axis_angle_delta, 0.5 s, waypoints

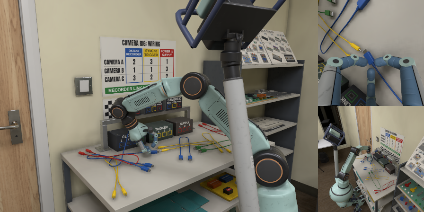R 464 141 873, -16 -53 -83, 26 79 -56, 18, tips 0 -17 133, 15 9 133, -14 8 132. Base. Camera -403 773 1296, 77 -61 -20, -62 -79 0

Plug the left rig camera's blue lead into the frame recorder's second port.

position: 0.6 -0.5 -1.6; rotation: 0.00 0.00 -1.00 17.6; gripper: 1.8; thumb: 0.0 0.0 0.0; index: 0.0 0.0 0.0; middle: 0.0 0.0 0.0
base: 0.0 0.0 0.0
